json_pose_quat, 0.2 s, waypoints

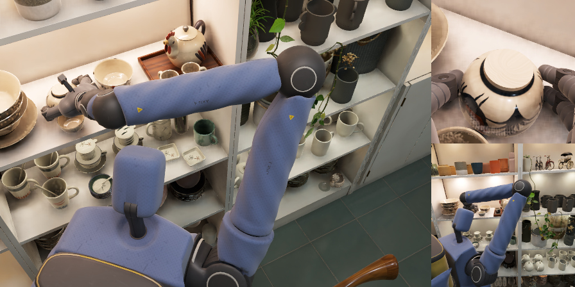R 352 346 25, 42 71 -57, 89 -45 11, 97, tips 0 -62 177, 15 54 178, -15 62 178. Camera -420 -329 1031, 59 17 -79, 30 -95 2
{"arm": {"position": [0.352, 0.346, 0.025], "rotation": [0.203, -0.740, -0.485, -0.420], "gripper": 0.097, "thumb": [0.000, -0.062, 0.177], "index": [0.015, 0.054, 0.178], "middle": [-0.015, 0.062, 0.178]}}

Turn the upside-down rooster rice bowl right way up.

{"arm": {"position": [0.356, 0.345, 0.056], "rotation": [0.206, -0.741, -0.482, -0.419], "gripper": 0.082, "thumb": [0.000, -0.034, 0.174], "index": [0.015, 0.034, 0.176], "middle": [-0.015, 0.037, 0.177]}}
